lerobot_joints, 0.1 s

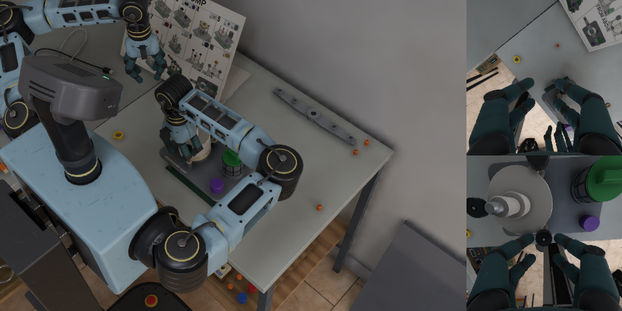R joints 85 5 -85 102 -94 96 10, 341 74 170, 0 0 -100, -6 -100 0, 29, tips 19 -23 131, 19 22 131, -19 22 131, -19 -22 131. L joints 118 68 -104 115 -76 96 13, 417 281 260, 0 0 -100, 83 -55 0, 30, tips 18 23 131, 19 -23 131, -19 -23 131, -19 23 131. Torso joints 748. Base. Camera -145 -567 1230, 43 41 -81, 68 -73 0
{"right_j1.pos": 84.8, "right_j2.pos": 4.8, "right_j3.pos": -84.9, "right_j4.pos": 101.8, "right_j5.pos": -94.3, "right_j6.pos": 95.7, "right_j7.pos": 9.8, "right_grip.pos": 26, "right_thumb_x.pos": 18.5, "right_thumb_y.pos": -22.6, "right_thumb_z.pos": 131.0, "right_index_x.pos": 18.6, "right_index_y.pos": 22.5, "right_index_z.pos": 130.8, "right_middle_x.pos": -18.6, "right_middle_y.pos": 21.6, "right_middle_z.pos": 130.9, "right_ring_x.pos": -18.6, "right_ring_y.pos": -21.9, "right_ring_z.pos": 130.9, "left_j1.pos": 118.2, "left_j2.pos": 67.8, "left_j3.pos": -104.4, "left_j4.pos": 115.0, "left_j5.pos": -75.7, "left_j6.pos": 96.3, "left_j7.pos": 13.1, "left_grip.pos": 26, "left_thumb_x.pos": 18.4, "left_thumb_y.pos": 22.9, "left_thumb_z.pos": 130.8, "left_index_x.pos": 18.6, "left_index_y.pos": -22.9, "left_index_z.pos": 131.3, "left_middle_x.pos": -18.6, "left_middle_y.pos": -22.6, "left_middle_z.pos": 130.9, "left_ring_x.pos": -18.6, "left_ring_y.pos": 22.5, "left_ring_z.pos": 131.1, "t1.pos": 747.9, "forward.pos": 0.0, "left.pos": 0.0, "turn_left.pos": 0.0}

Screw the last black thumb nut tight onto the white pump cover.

{"right_j1.pos": 85.3, "right_j2.pos": 6.4, "right_j3.pos": -85.3, "right_j4.pos": 103.0, "right_j5.pos": -93.7, "right_j6.pos": 95.2, "right_j7.pos": -15.0, "right_grip.pos": 26, "right_thumb_x.pos": 18.4, "right_thumb_y.pos": -22.4, "right_thumb_z.pos": 130.9, "right_index_x.pos": 18.6, "right_index_y.pos": 22.3, "right_index_z.pos": 130.7, "right_middle_x.pos": -18.6, "right_middle_y.pos": 22.3, "right_middle_z.pos": 131.2, "right_ring_x.pos": -18.6, "right_ring_y.pos": -22.2, "right_ring_z.pos": 130.6, "left_j1.pos": 118.2, "left_j2.pos": 67.8, "left_j3.pos": -104.4, "left_j4.pos": 114.9, "left_j5.pos": -75.7, "left_j6.pos": 96.3, "left_j7.pos": 13.1, "left_grip.pos": 26, "left_thumb_x.pos": 18.4, "left_thumb_y.pos": 22.9, "left_thumb_z.pos": 130.8, "left_index_x.pos": 18.6, "left_index_y.pos": -22.1, "left_index_z.pos": 130.7, "left_middle_x.pos": -18.6, "left_middle_y.pos": -22.7, "left_middle_z.pos": 130.9, "left_ring_x.pos": -18.6, "left_ring_y.pos": 22.6, "left_ring_z.pos": 131.0, "t1.pos": 747.9, "forward.pos": 0.0, "left.pos": 0.1, "turn_left.pos": 0.0}
